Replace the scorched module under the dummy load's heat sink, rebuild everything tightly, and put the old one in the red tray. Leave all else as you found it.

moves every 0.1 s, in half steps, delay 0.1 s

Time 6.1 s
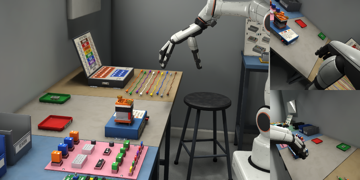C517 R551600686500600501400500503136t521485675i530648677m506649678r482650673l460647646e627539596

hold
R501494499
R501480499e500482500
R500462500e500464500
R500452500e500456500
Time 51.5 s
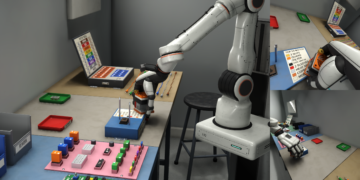C517 R508636636492600495453500588060t522527676i530608678m506609678r482607673l461606655e613524656

hold
hold
R500500500
hold
R501502501
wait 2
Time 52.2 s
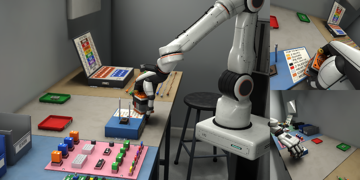C517 R508636636492600495453500588059t522527676i530608678m506609678r482607673l461606655e612524656

Rt500518497i499490499m500495499r501498500
Rt501500500i500499500m500499500r500499500
R500500500t500499500i500501500m500501500r500501500l500501500
Rt500499500i500502500m500502500r500502500l500502500
R500498500t500499500i500502500m500502500r500503500l500503500
R500494500t500498500i500503500m500503500r500503500l500504500
R500482500t499490500i500508500m500508500r500508500l501509500
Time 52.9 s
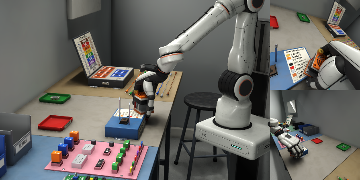C517 R508636636492600495453500588065t522524677i530611678m506611678r482609673l461608655e612524656

R500466500t499487500i500512500m500512500r500512500l501511500
R501440501t500490500i500508500m500508500
R501420501t500496500i500503500m500503500l500504500
R500408500l500504500
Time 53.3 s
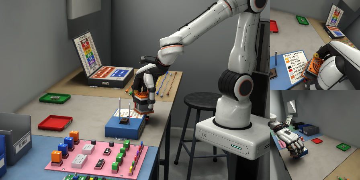C517 R508626636492600495453500588088t521512677i530622678m506622678r482621673l462620655e616524658

R500414500501500499500l500504500
R497434500l500503500
R497456500
R500480500
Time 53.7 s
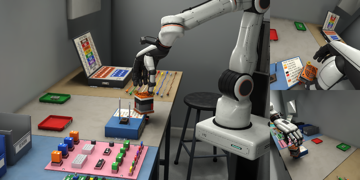C517 R508609636492600496453500588088t521512677i530622678m506622678r482622673l461624655e621525661

hold
R500500500
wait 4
R499500499
hold
hold
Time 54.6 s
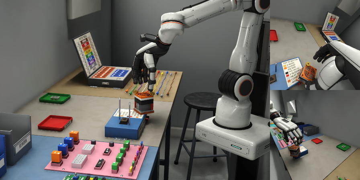C517 R508608636492600496453500588088t521512677i530622678m506622678r482622673l461624655e621525661

hold
Rt500499500i499501500m500498500
Rt500494501i498508501m500484497r500491498l500498500
Rt500484501i495518501m501453471r501461485l503474500
Rt500478499i493521499m502446444r503439452l507445482
Rt500480498i494516497m502464438r504450430l509436447
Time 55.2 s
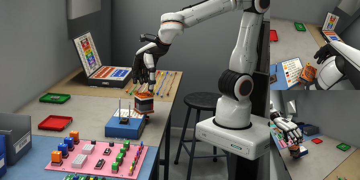C517 R507608636492600496453500588090t521504678i528632679m507598670r482606669l462616656e621525661

Rm501488461r503479442l504463436
Ri499503499m501498486r501498472l502490456
Rm500499495l500501481
Rr500500498l501500494
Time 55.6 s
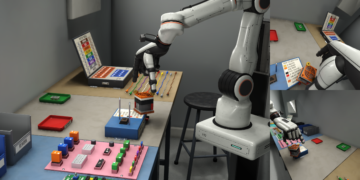C517 R507608636492600496453500588098t521485675i522646677m508562608r486557596l469555592e621525661

R499500499499502501500t500510502i499494502m500500498l501501496
R495500490500506503500t500515502i499489502
R489500476500512506500t500515501i500489501
R482502461499520510500t500510500i500490500l500500499
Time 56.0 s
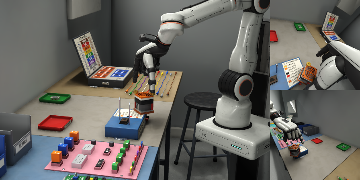C517 R507608635491600496455500589086t521494677i521641678m509562606r486557594l470555585e620525660

R476504453498528511500t500509499i500490499
R473504447496530513500t500511500i500489500
R473504447498530514500t500511500i500488500
R474504446498530514500t500511500i500487500
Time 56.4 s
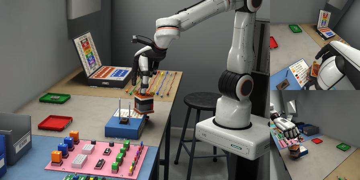C517 R501608625482598497473498596065t521508677i521627678m509562606r486557594l470555585e609524654

R472504444496530513500t500509499i500488497
R471504446496530513500t500508494i500488488
R473506447496530513500t500509488i502488479
R474506446496530513500t500508486i502490483
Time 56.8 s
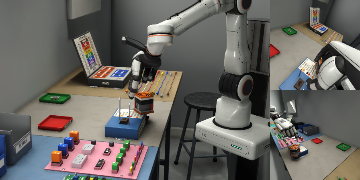C517 R495609613471596502497497600043t521521675i521609673m509562606r486557594l470555585e596525643

R476510453496526513500t500504491i501497491
R483518468497518509500t502505489i501497498
R491528481497510506500t502509491
R497540492t502517491i502489497m500500497r500500497l500500498
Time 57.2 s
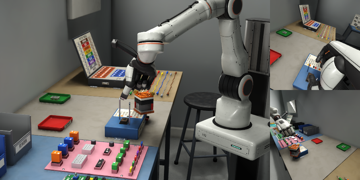C517 R489612603464593507517499598030t522530660i523600656m509562606r486557594l470555585e585529633

R500546500t500501499i500499500m501500500r499500500l501500500
R500546503t500500501i500495499m500500499r500500499l500500499
R500544503t500494502i499505502m500500502r500500501l500500501
R501538501r500500501
